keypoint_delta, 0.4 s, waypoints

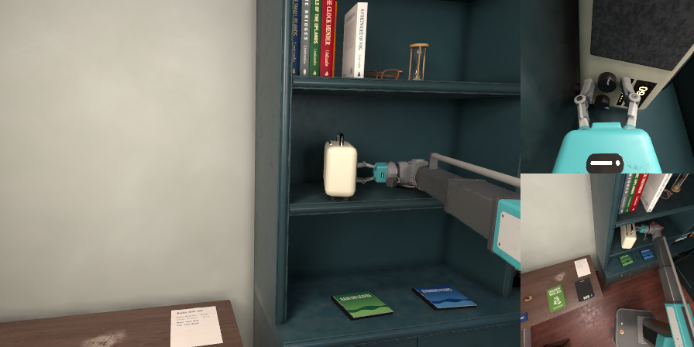R 312 187 1187, -99 4 15, -8 -97 -23, 38. Camera 1416, 0 16 99, 100 -1 0

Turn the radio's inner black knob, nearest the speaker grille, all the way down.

R500500500499483497501518504
